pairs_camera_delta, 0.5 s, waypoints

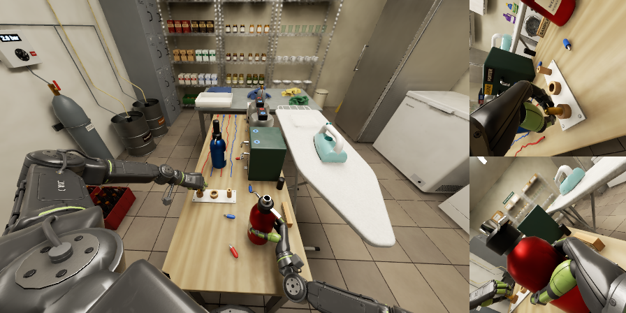R 107 247 613, -73 -36 58, 68 -47 57, 89, tips 16 -11 123, 21 94 126, 4 93 126, -12 93 122, -27 92 108. L -181 163 794, -2 42 91, -100 3 -3, 13, tips 15 -32 125, 24 -61 126, 6 -60 125, -10 -40 66, -22 -39 60. Base. Head 30 39. Camera 692, 0 -77 -63

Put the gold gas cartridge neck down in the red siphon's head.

R: position x=+0 y=+0 z=+0 rotation rx=-0.1 ry=-0.1 rz=+0.2 grip=-15 thumb thumb_x=-3 thumb_y=+18 thumb_z=+2 index index_x=+0 index_y=-11 index_z=+2 middle middle_x=+0 middle_y=-14 middle_z=-1 ring ring_x=+0 ring_y=-5 ring_z=+1 little little_x=+0 little_y=-3 little_z=+1 | L: position x=+2 y=-17 z=-15 grip=-13 thumb thumb_x=+1 thumb_y=-10 thumb_z=-3 index index_x=-1 index_y=+5 index_z=-2 middle middle_x=+0 middle_y=+4 middle_z=-2 ring ring_x=+0 ring_y=+0 ring_z=-3 little little_x=+1 little_y=+0 little_z=-3 | base forward=+0 left=+0 turn_left=+0.0 | head pan=+0.0 tilt=+0.1
